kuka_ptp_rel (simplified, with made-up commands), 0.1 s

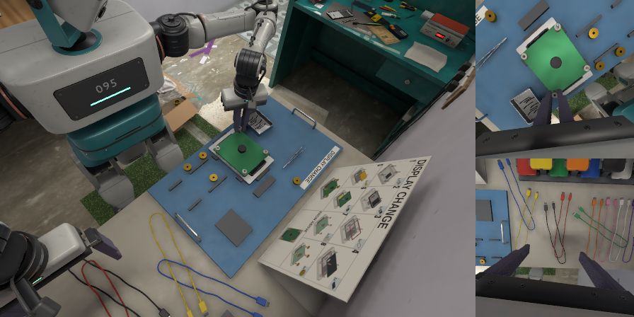R joints 110 46 -87 95 106 -106 51, 460 -242 1059, 0 0 -100, 0 -100 0, 128. L joints 84 81 -75 137 97 -97 32, 299 309 930, 0 0 -100, -40 -92 0, 14. Torso joints 326. Base. Camera 661 -81 1598, -35 39 -85, 65 76 8

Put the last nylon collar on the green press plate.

L: PTP_REL {A1 -0.58, A2 0.17, A3 -0.34, A4 0.24, A5 -0.91, A6 0.69, A7 0.24}
L: GRIP(8.1)
